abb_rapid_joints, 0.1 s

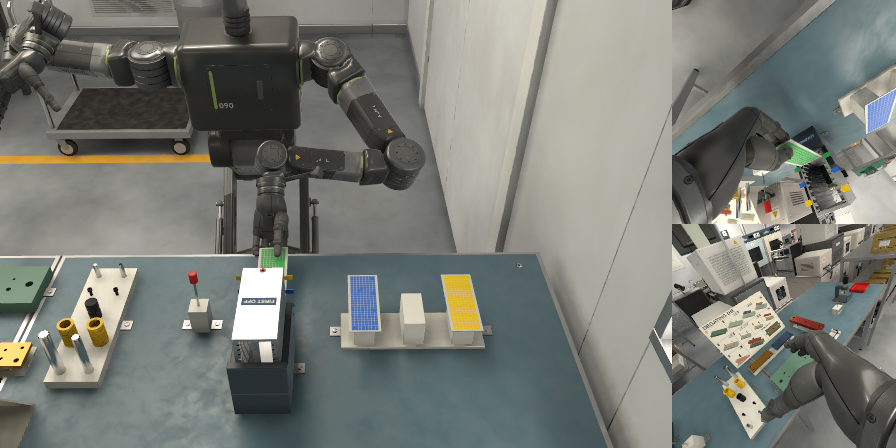R joints 88 102 -38 136 -104 83 -63, 377 -396 342, 69 36 -62, 44 -90 -2, 96, tips 15 -12 123, 21 106 124, 4 106 125, -13 107 122, -28 104 102. L joints 67 32 -76 122 16 -93 -100, 531 101 90, 100 2 -1, 1 2 100, 0, tips 16 -42 124, 22 -53 125, 4 -54 126, -13 -56 122, -28 -57 109. Torso joints 227. Base. Camera 1498 210 966, -77 1 -64, 2 100 -1
T_ROB_R: MoveAbsJ [87.9,101.6,-38.0,136.3,-103.6,82.9,-62.6], vmax, fine, tool0;
T_ROB_R: g_MoveTo 96.0;
T_ROB_R: Set_thumb [14.9,-12.0,123.1];
T_ROB_R: Set_index [21.1,105.6,124.2];
T_ROB_R: Set_middle [3.9,106.3,125.3];
T_ROB_R: Set_ring [-12.6,106.7,121.6];
T_ROB_R: Set_little [-28.2,104.4,102.2];
T_ROB_L: MoveAbsJ [66.8,32.2,-75.7,122.5,16.0,-93.1,-100.2], vmax, fine, tool0;
T_ROB_L: g_MoveTo 0.0;
T_ROB_L: Set_thumb [15.5,-41.7,124.1];
T_ROB_L: Set_index [21.7,-53.0,124.9];
T_ROB_L: Set_middle [3.6,-54.5,125.9];
T_ROB_L: Set_ring [-12.6,-55.7,121.9];
T_ROB_L: Set_little [-27.6,-57.0,109.4];
Set_torso [227.5];
Set_base [0.0,0.0,0.0];

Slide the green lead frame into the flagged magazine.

T_ROB_L: MoveAbsJ [66.7,32.5,-75.5,120.7,15.7,-89.8,-100.8], vmax, fine, tool0;
T_ROB_L: Set_thumb [15.6,-55.3,119.1];
T_ROB_L: Set_index [20.1,-43.5,121.3];
T_ROB_L: Set_middle [3.8,-51.5,124.7];
T_ROB_L: Set_ring [-12.5,-55.7,121.9];
T_ROB_L: Set_little [-28.1,-57.2,109.4];
Set_base [0.1,0.1,0.0];
